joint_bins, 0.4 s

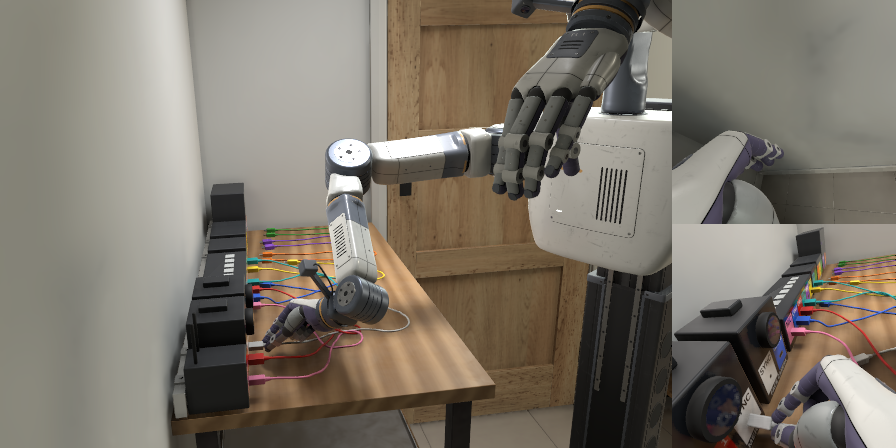R joints 88 34 -121 90 -132 102 23, 605 -352 38, 65 -39 -66, -51 -86 0, 0, tips 11 39 125, 18 53 126, 7 45 63, -10 43 56, -22 41 51. L joints 111 35 -72 85 76 -98 47, 600 171 433, 0 0 -100, -100 0 0, 96, tips 15 12 123, 21 -106 124, 4 -106 125, -13 -107 122, -28 -104 102. Torso joints 695. Base. Camera 1104 463 551, -61 -74 -29, -77 64 -2

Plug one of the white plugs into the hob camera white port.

129 129 128 131 128 130 129 16 126 99 135 125 155 136 128 127 135 128 127 133 128 126 133 128 129 128 129 128 128 128 255 128 128 128 128 128 128 128 128 128 128 128 128 128 128 128 128 128 128 128
